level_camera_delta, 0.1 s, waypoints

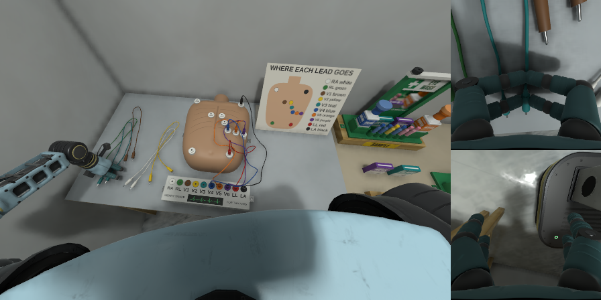R 305 929 -118, 1 100 -5, -98 0 -22, 112, tips 19 -66 131, 19 66 131, -19 66 131, -19 -66 131. L -492 658 231, 0 100 2, 97 0 -25, 0, tips 19 5 108, 19 -6 107, -19 -10 107, -19 11 107. Base. Head -9 62. Camera 1439, 0 88 47, 100 0 0

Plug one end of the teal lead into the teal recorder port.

R501500500499500501500t500500500i500500500m500500500r500500500 L520418490500501500501t500491492i500514489m500514490r500486490 B500499500 E500500
